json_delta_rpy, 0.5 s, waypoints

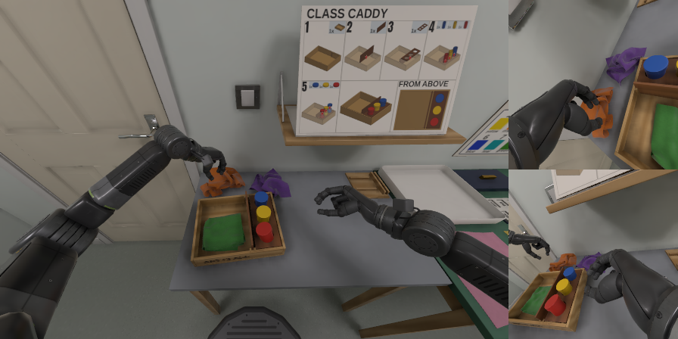R 387 -195 181, 12 81 -57, 99 -8 9, 19, tips 15 30 125, 24 63 125, 6 63 126, -10 41 66, -21 39 60. L 547 140 149, 0 2 -100, -81 58 1, 26, tips 15 -26 124, 24 -67 126, 7 -68 125, -10 -40 66, -21 -39 60. Base. Head 0 42. Camera 93 -1 612, 72 0 -70, 0 -100 0

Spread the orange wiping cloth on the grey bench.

{"right": {"position": {"x": 0.1, "y": -0.2, "z": -0.1}, "rotation": {"roll": 0.0, "pitch": -0.1, "yaw": 0.0}, "thumb": {"thumb_x": 0.1, "thumb_y": 0.4, "thumb_z": -0.3}, "ring": {"ring_x": 0.0, "ring_y": 0.0, "ring_z": -0.4}, "little": {"little_x": 0.3, "little_y": -0.1, "little_z": 0.1}}, "left": {"position": {"x": 45.7, "y": -42.6, "z": -32.4}, "rotation": {"roll": -2.7, "pitch": -2.3, "yaw": 35.4}, "thumb": {"thumb_x": 0.1, "thumb_y": 0.2, "thumb_z": 0.0}, "index": {"index_x": 0.0, "index_y": -0.1, "index_z": 0.0}, "middle": {"middle_x": 0.0, "middle_y": -0.1, "middle_z": 0.0}, "ring": {"ring_x": -0.1, "ring_y": 0.1, "ring_z": 0.0}, "little": {"little_x": 0.3, "little_y": 0.0, "little_z": 0.0}}, "base": {"forward": -0.1, "left": 0.0, "turn_left": 0.0}}
